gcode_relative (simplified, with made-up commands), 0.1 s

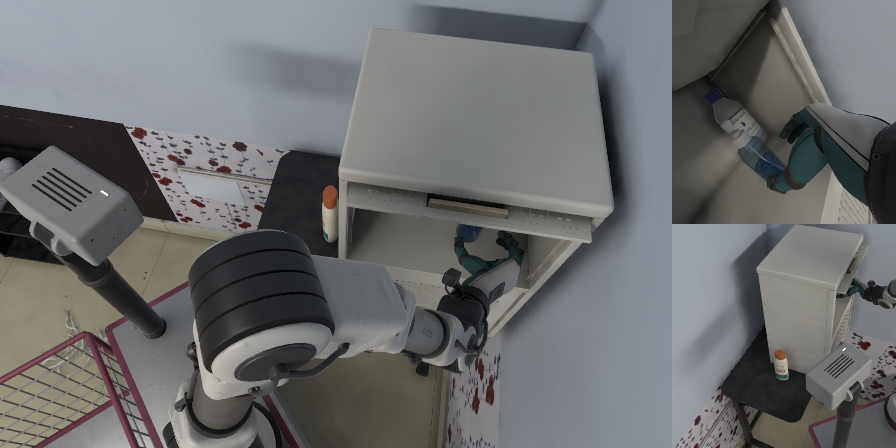R 817 -80 1070, 46 79 -41, 87 -50 0, 60, tips 15 9 124, 23 85 126, 6 85 125, -10 40 66. Camera 381 -267 1813, 28 42 -86, 83 -56 0

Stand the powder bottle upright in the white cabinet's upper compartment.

G91 G1 X-11.3 Y0.1 Z2.2 A-0.1 B0.5 C1.5 S60.1
